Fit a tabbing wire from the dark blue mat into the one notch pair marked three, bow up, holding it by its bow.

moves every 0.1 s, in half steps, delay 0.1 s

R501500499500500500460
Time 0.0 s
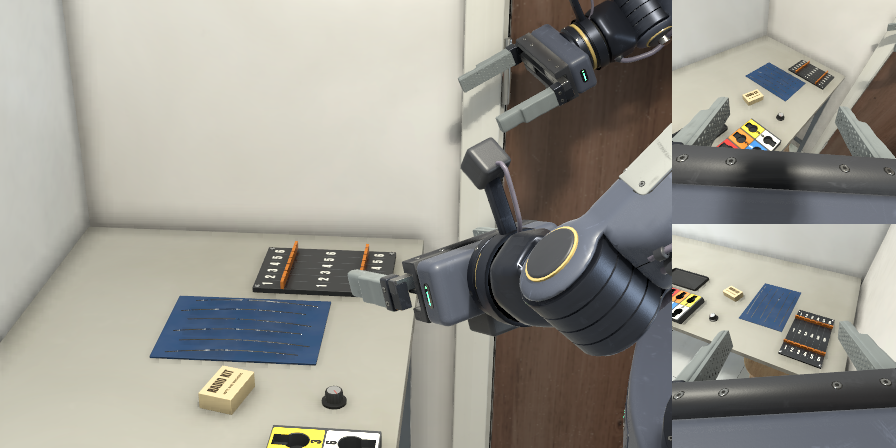C526 R539616575412542479472490595110e628532552 L511608455460534585589492545110e588531416

R494504497499500496460
R480510495497498486460 L501498499
R467518491494498477460
R459524485492498470460
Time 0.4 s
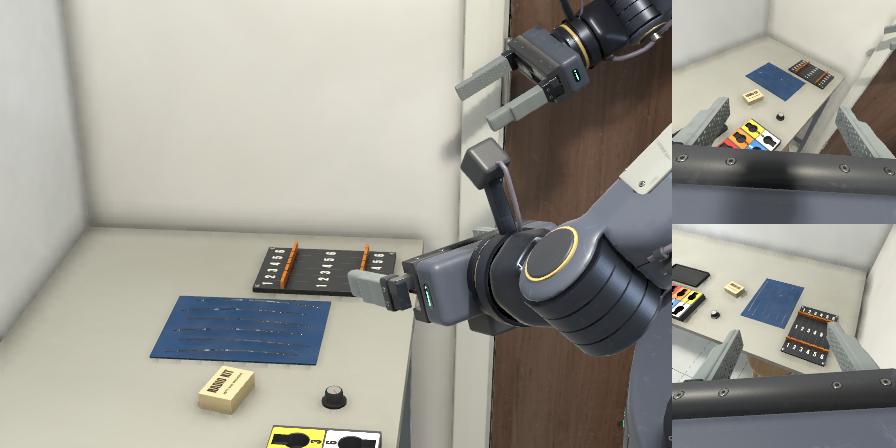C526 R536617575415548477471493595080e627533553 L511607455460534585589492545110e588531416

R453528485492500468460
R450530485494504469460
R450530485495506473463
R452530484497508477500
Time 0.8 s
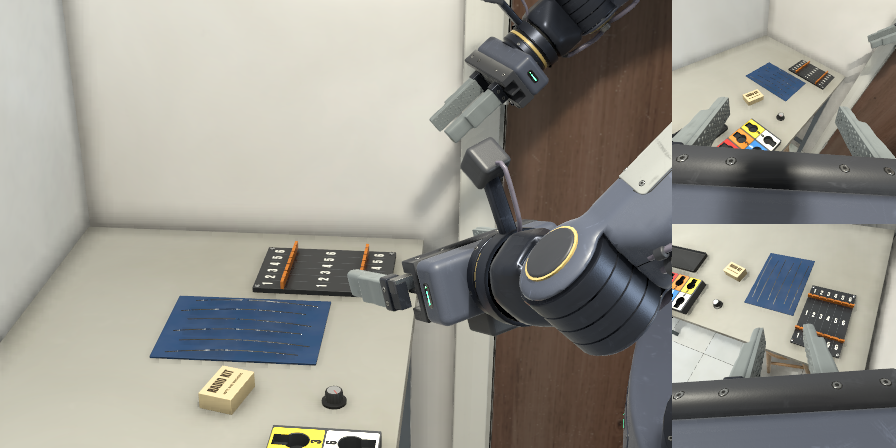C526 R527623572426562475471504595039e622534560 L511607455460534585589492545110e588531416

R453530485497512480500
R453530485500514483500
R452534484501516484500
R447536483501520487500
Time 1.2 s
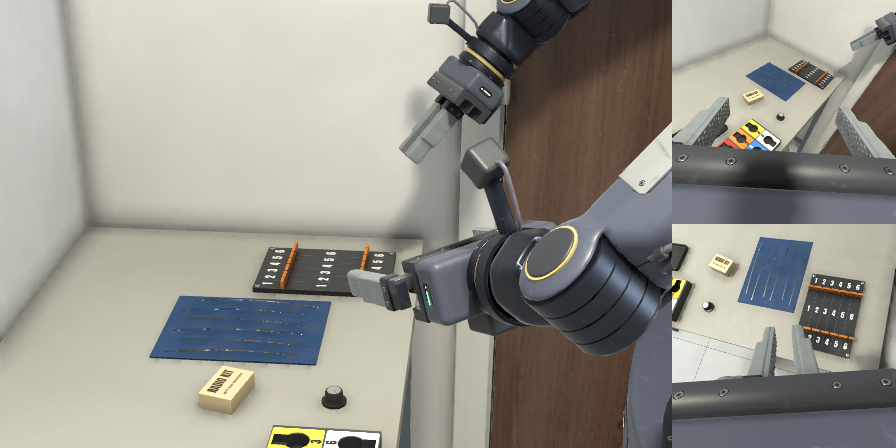C526 R515631568435574480480510598016e613537568 L511607455460534585589492545110e588531416

R442542483503524491500
R435548481507530496500
R432552479509532503500
R430554477510530510500
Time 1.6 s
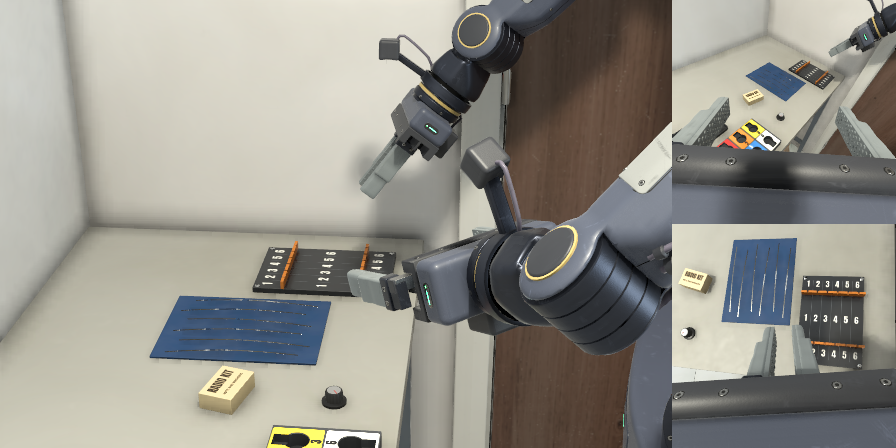C526 R501641565437577494499507600016e596539567 L511607455460534585589492545110e588531416

R437556481510526515500
R445554485510518518500
R460542489507510515500
R476528493504504513500
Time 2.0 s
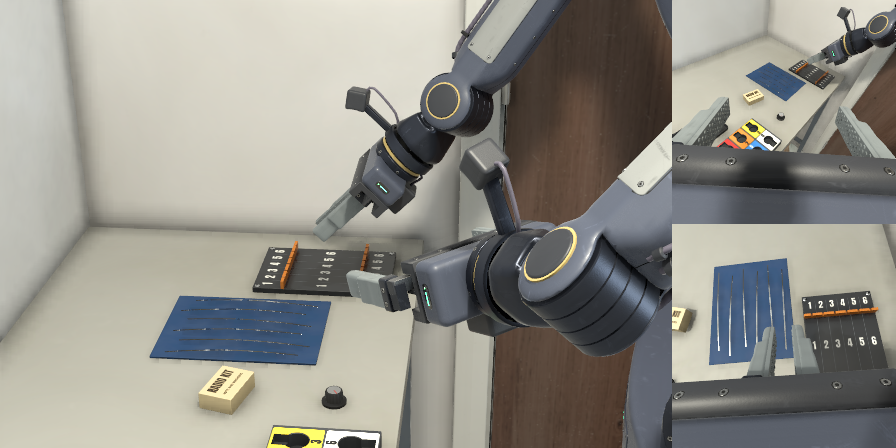C526 R489651561430571508513502599016e574545561 L511608455460534585589492545110e588531416

R489514497503500508500
hold
hold
hold
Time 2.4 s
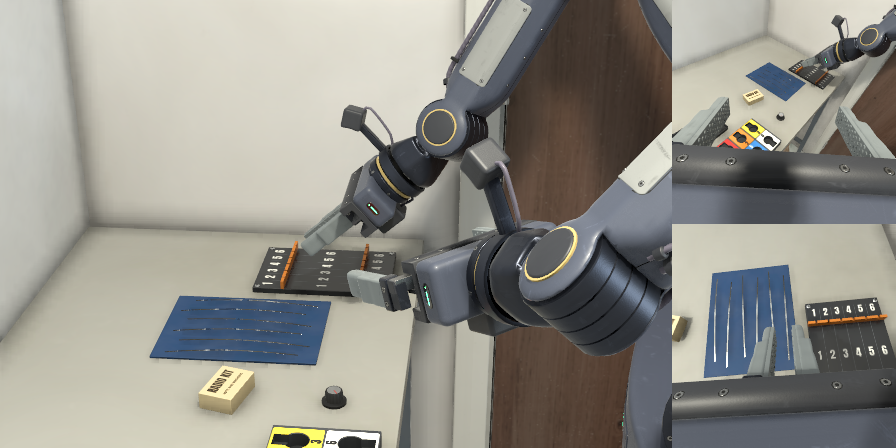C526 R485655560426567511514500599016e569550564 L511607455460534585589492545110e589531416

hold
hold
R504498501
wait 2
R499500499500500500492
R480512503
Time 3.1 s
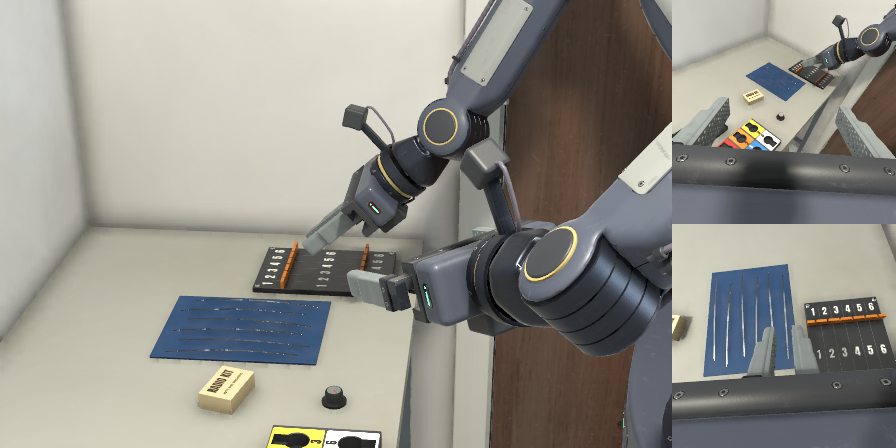C526 R485655560426567511514500599016e569550564 L511607455460534585589492545110e588531416

R461528506
R444544510e443544495
R435550510e438554493
R438550507e445558500
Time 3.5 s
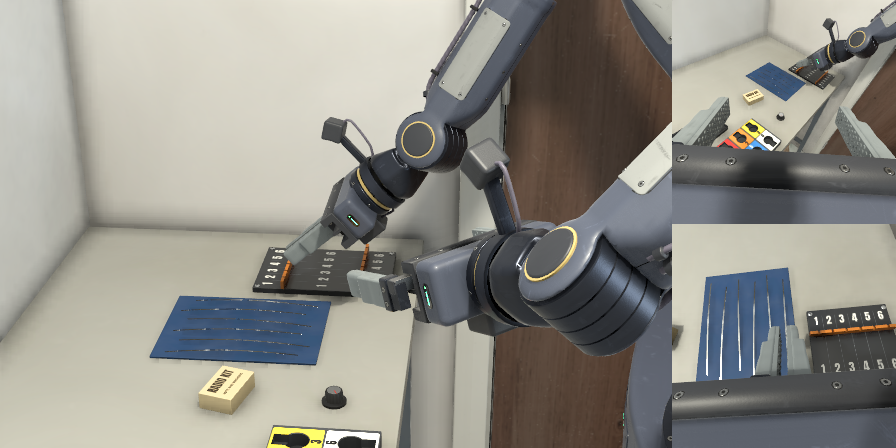C526 R477661561427567511515500599006e562555564 L511607455460534585589492545110e588531416

R446548509
R459542508
R473534505
R486522500
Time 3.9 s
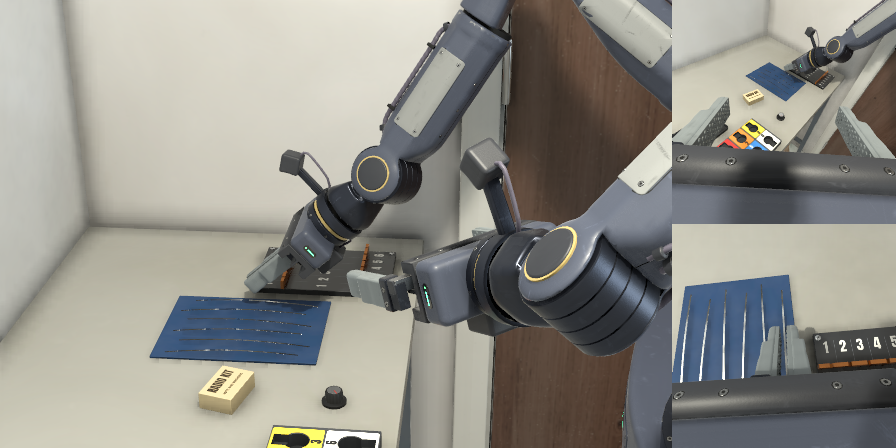C526 R466670563427567511515500599006e552567564 L511608455460534585589492545110e589532416

R494514500
hold
hold
R501498501
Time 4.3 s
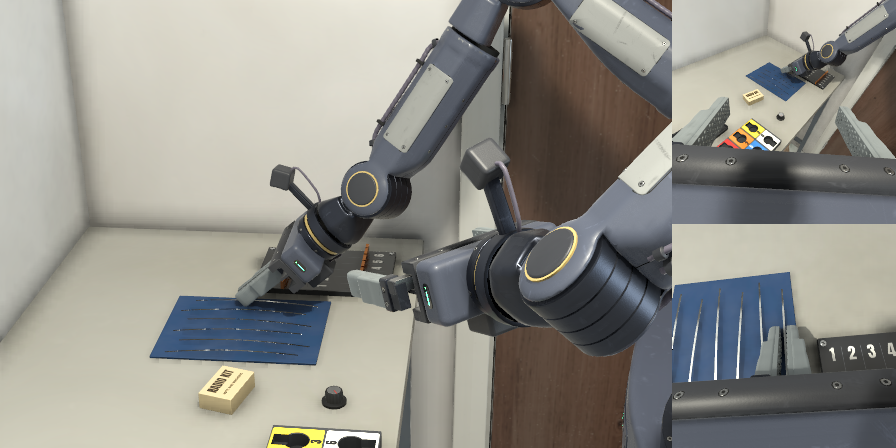C526 R463675563426567511514500599006e549571564 L511607455460534585589492545110e589532416

hold
R501498501500500500494
hold
hold
R501498499
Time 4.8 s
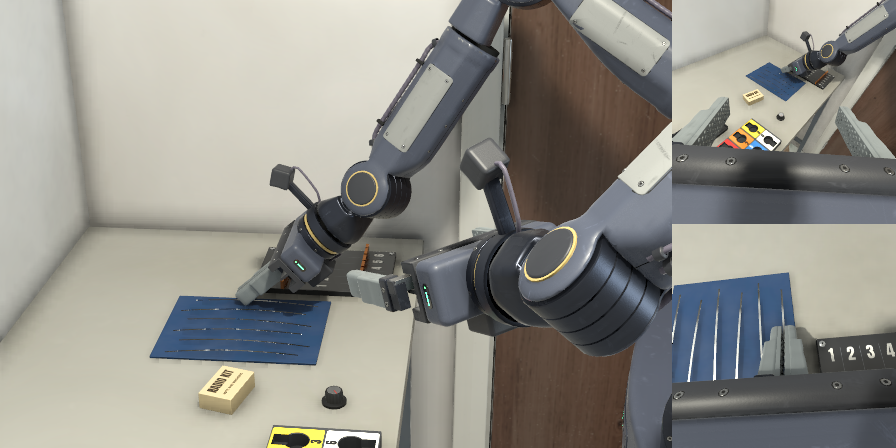C526 R463675564426567511515500599002e549571565 L511607455460534585589492545110e589532416

hold
hold
hold
R506484503
R511468508
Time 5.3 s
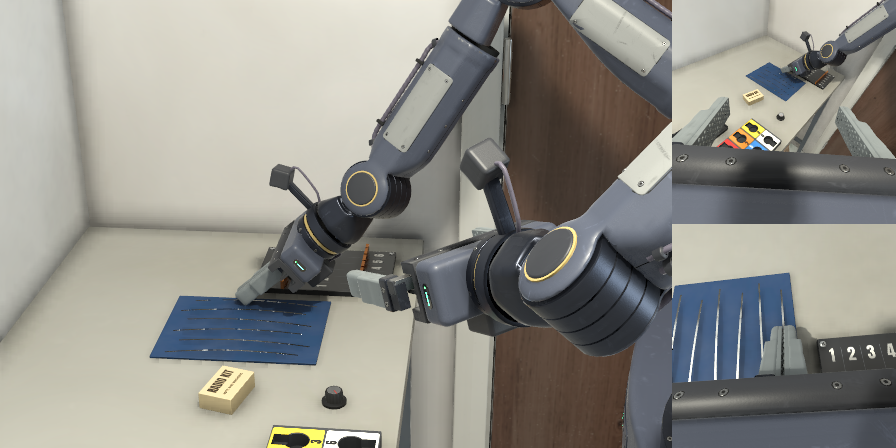C526 R463675563426567511514500599001e549571564 L511608455460534585589492545110e589532416

R524460518
R537462530
R553474546
R565484554
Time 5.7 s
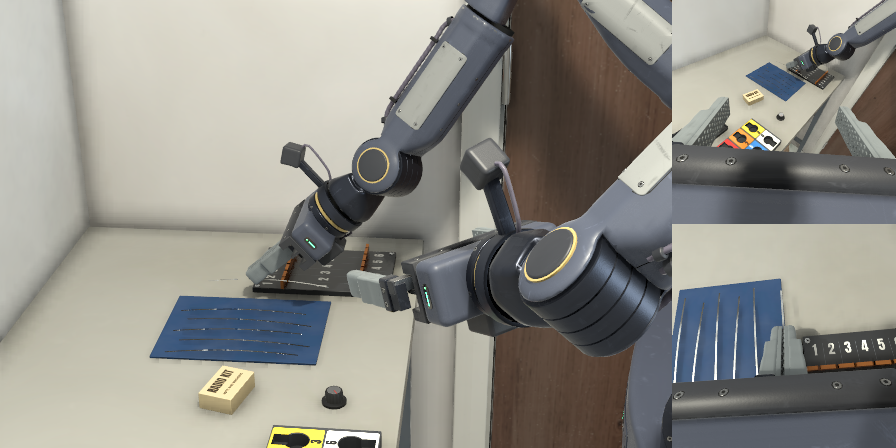C526 R467668567426567511515500599001e555565567 L511608455460534585589492545110e589532416

R563498553e552494558
R555508544500498503500e542504552
R544514535e530512543
R532516525e522514535
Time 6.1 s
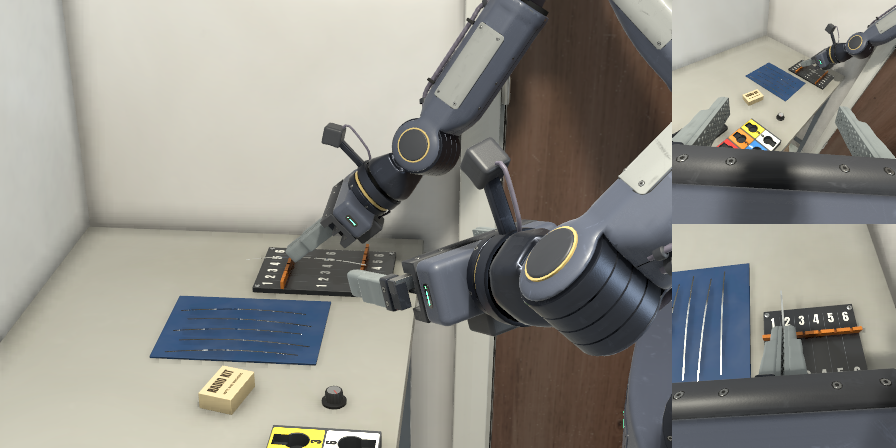C526 R480667578426566511514500599001e566563579 L511607455460534585589492545110e588532416

R519514515e512512522
R510510507e504508513
R506504503e501504504
hold
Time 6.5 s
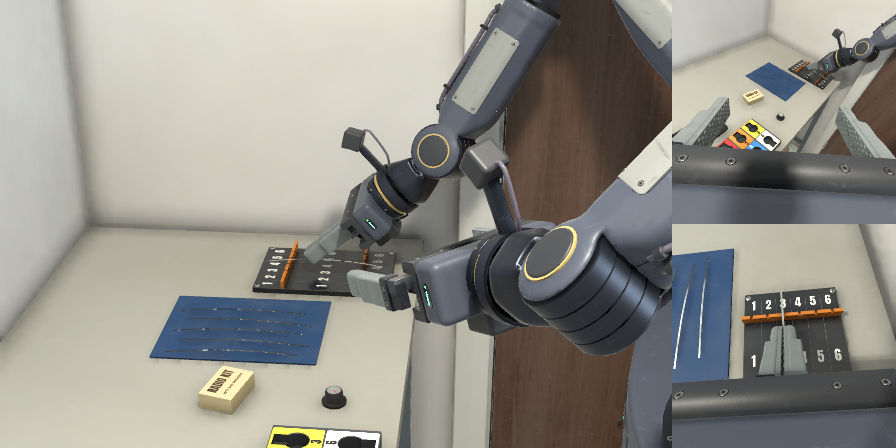C526 R485670582426566510514500599001e569565584 L511607455460534585589492545110e588531416

hold
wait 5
R501500499
R500504497
hold
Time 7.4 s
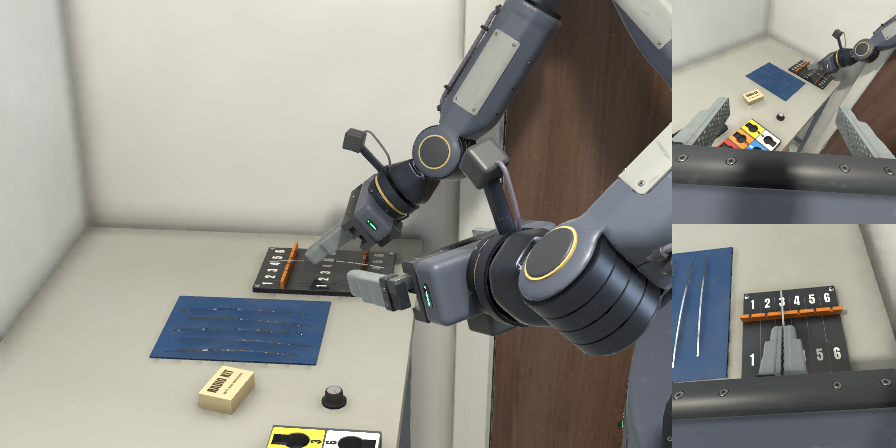C526 R485671582426566510514500599001e569565584 L511607455460534585589492545110e589532416

R500502500
R501502501500502500500
hold
R501500499
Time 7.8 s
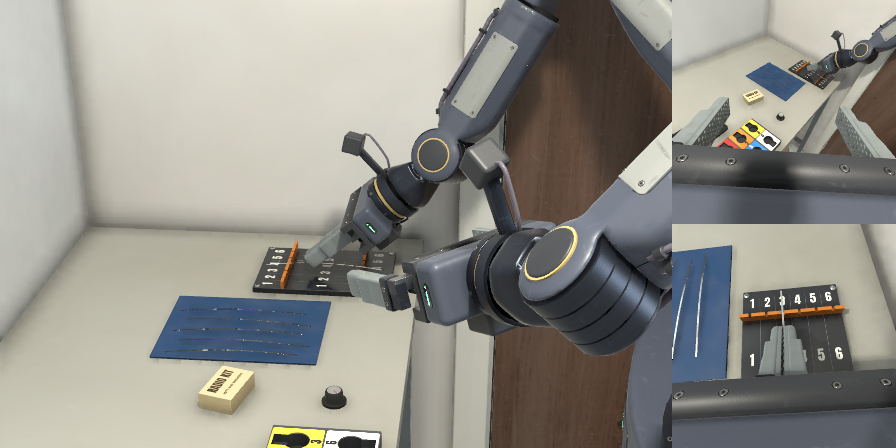C526 R485672582426566511514500599001e568566584 L511607455460534585589492545110e589532416

hold
hold
hold
R503498500500498500500
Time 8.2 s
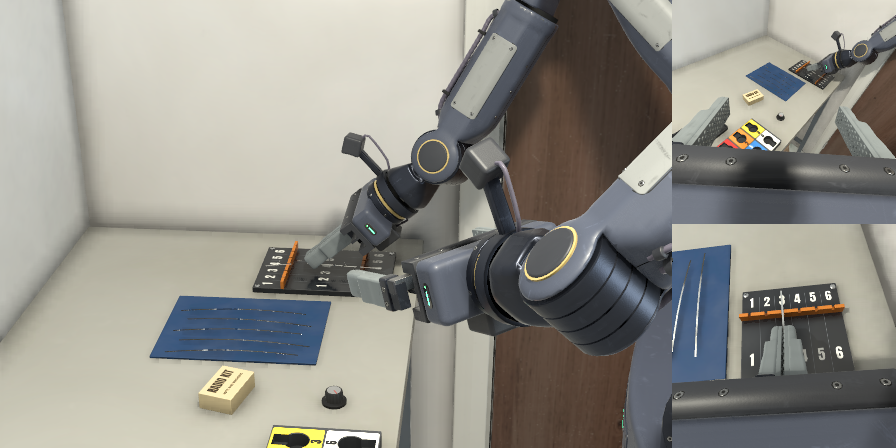C526 R485672582426566511515500599001e568566584 L511607455460534585589492545110e589532416

hold
R501498501500500500500
R501498499500502500500
R501500499
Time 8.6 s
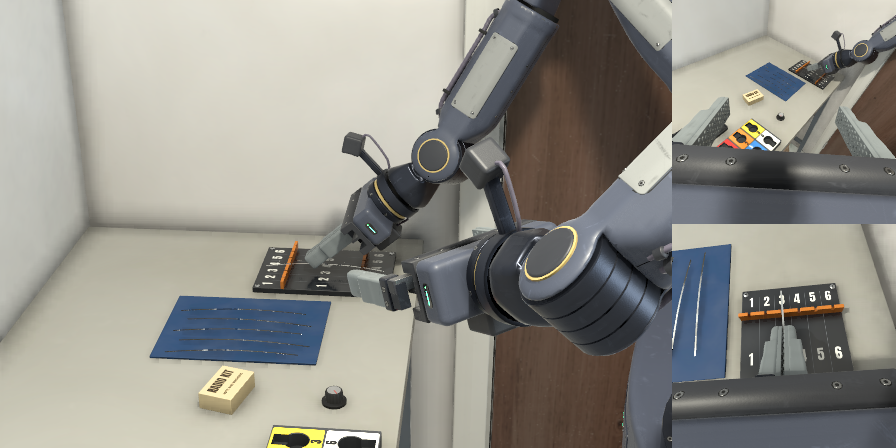C526 R485672582426566511514500599001e569566585 L511607455460534585589492545110e589532416

R503502500
hold
R501500499
hold
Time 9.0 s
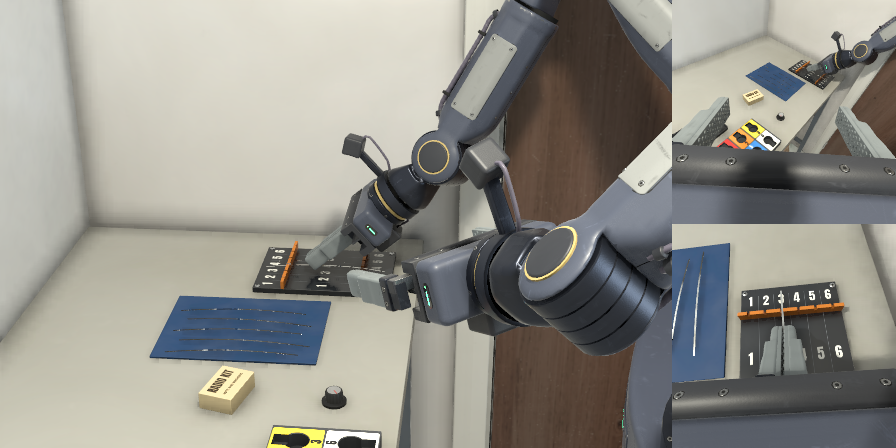C526 R485672582426566511515500599001e568566584 L511607455460534585589492545110e589532416

hold
hold
R503498500500498500513
hold
hold
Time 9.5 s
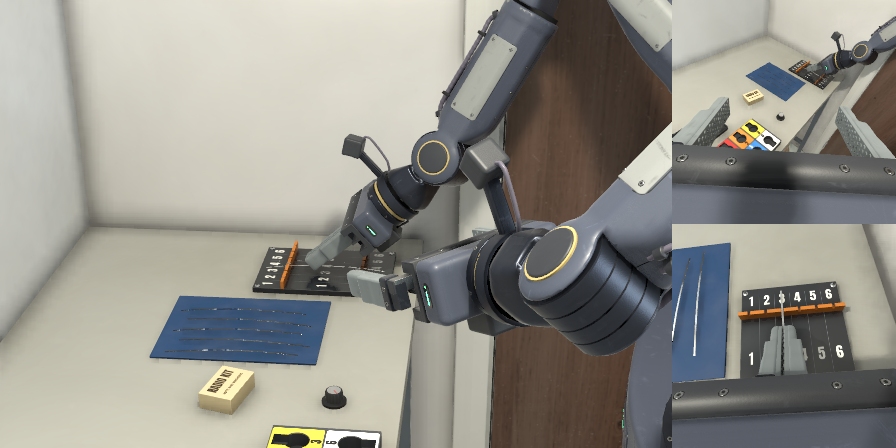C526 R485672582426566511514500599001e568567585 L511607455460534585589492545110e589532416

R500498500
hold
hold
R503490497
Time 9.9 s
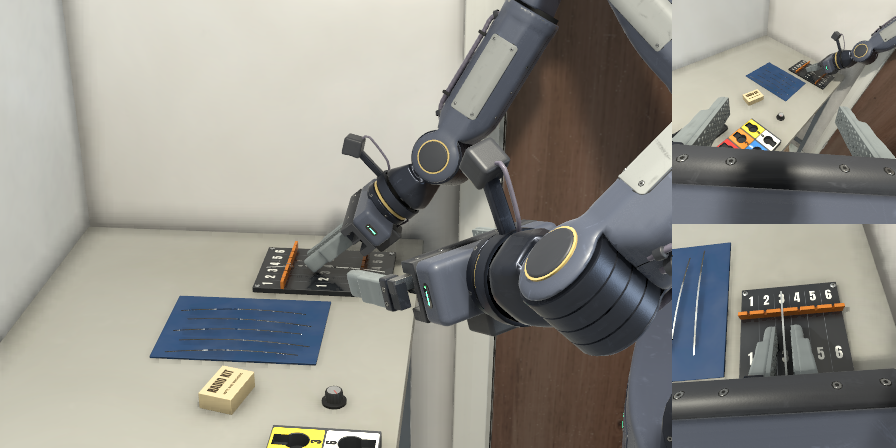C526 R485672582426566510514500599014e568567585 L511607455460534585589492545110e589532416

R504476496
R507460490
R514448477
R521442461
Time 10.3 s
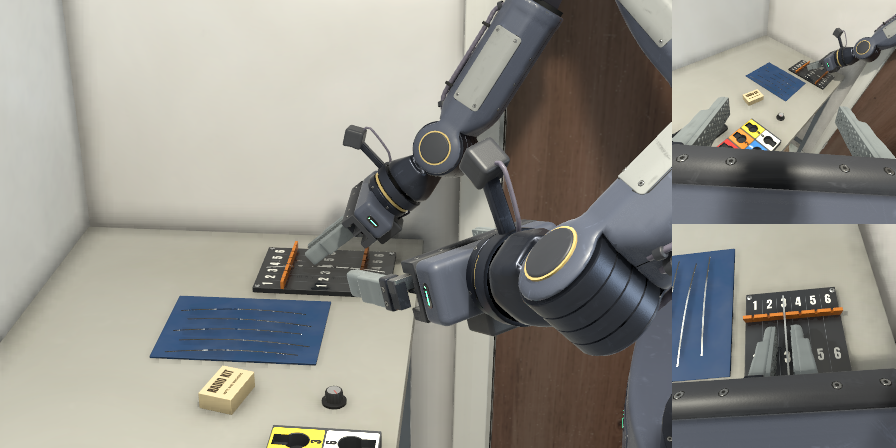C526 R485668581426566510514500599014e570563583 L511607455460534585589492545110e589532416

R529444447
R533452437
R537458430
R534466436
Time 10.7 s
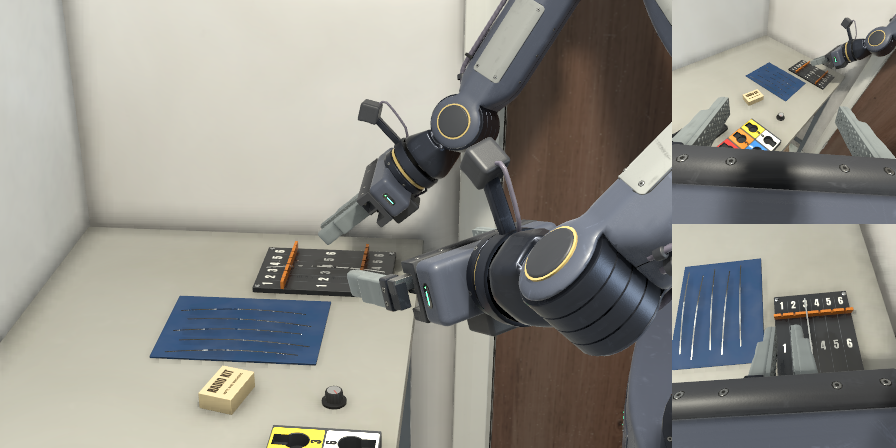C526 R491657570426566510514500599014e575552574 L511607455460534585589492545110e589532416

R530476446
R521486464
R511494483
hold
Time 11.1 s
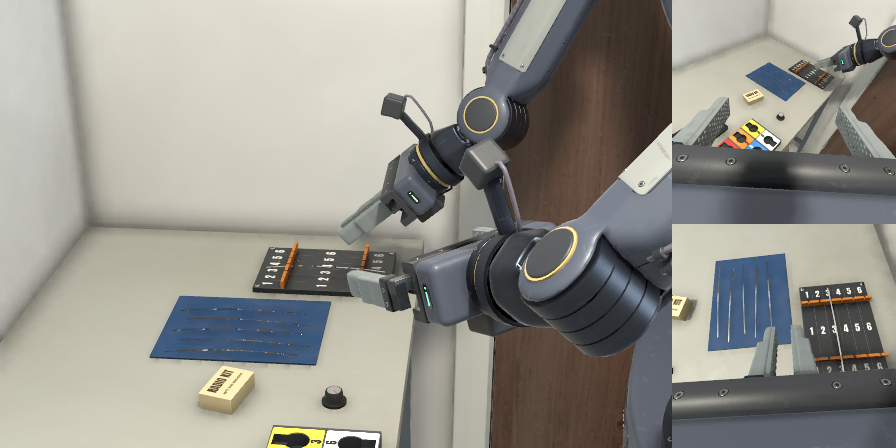C526 R497651559426566510514500599014e578545567 L511608455460534585589492545110e589532416

hold
hold
hold
hold
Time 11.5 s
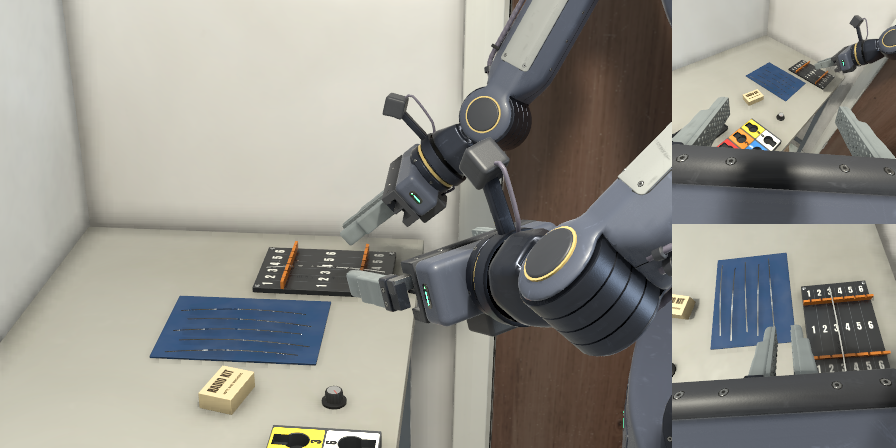C526 R497651559426566510514500599014e578545566 L511608455460534585589492545110e589532416

hold
hold
hold
hold
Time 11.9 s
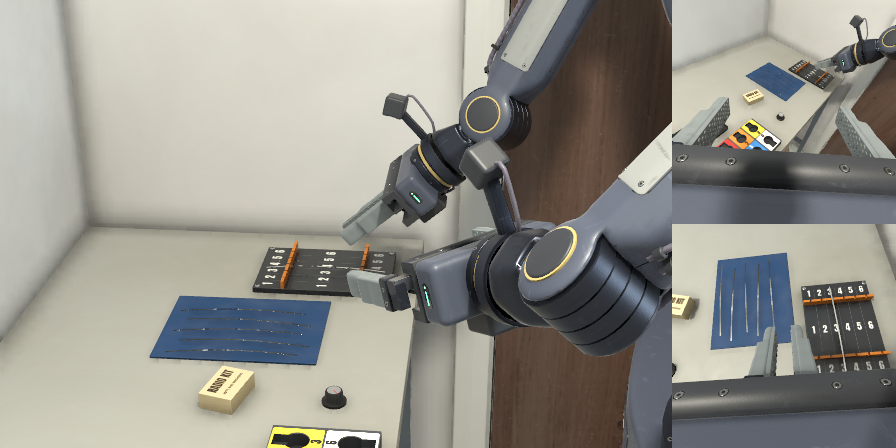C526 R497651559426566510514500599014e579545566 L511608455460534585589492545110e589532416

done
